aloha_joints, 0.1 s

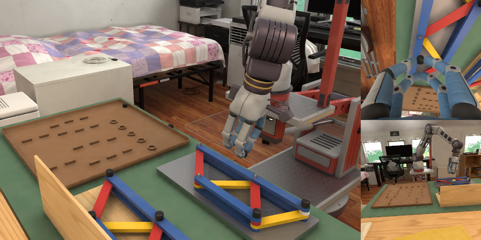R joints -37 37 87 -13 61 29, 827 320 112, 5 -20 -98, 97 25 0, 12, tips 18 -15 146, 18 13 146, -18 4 146, -18 -7 146. Torso joints 291. Base. Camera 1381 802 508, -57 -71 -42, -78 62 1
[-0.639, 0.649, 1.516, -0.225, 1.068, 0.503, 0.10, 0.018, -0.015, 0.146, 0.018, 0.013, 0.146, -0.018, 0.004, 0.146, -0.018, -0.007, 0.146, 0.291, 0.000, 0.000, 0.000]

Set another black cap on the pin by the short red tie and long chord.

[-0.677, 0.684, 1.483, -0.217, 1.071, 0.536, 0.00, 0.018, -0.008, 0.143, 0.018, 0.003, 0.142, -0.018, -0.007, 0.141, -0.018, 0.003, 0.141, 0.291, 0.000, 0.000, 0.000]
